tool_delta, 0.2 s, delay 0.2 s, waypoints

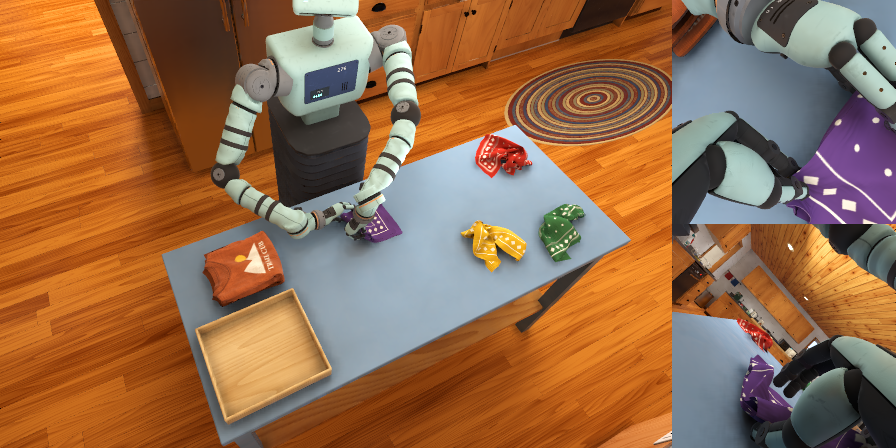R 74 1232 883, 58 77 27, 69 -64 33, 35, tips 13 16 104, 18 64 105, 3 64 105. L 116 1211 797, 42 88 21, 80 -47 38, 0, tips 13 -31 106, 19 -41 105, 3 -37 105. Base. Camera 2098, 2 82 57, 100 -3 0

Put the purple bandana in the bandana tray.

R500509509500500500501t500498501i500500500m500500500 L500499500t502476490i498513494m501505497 B500499500
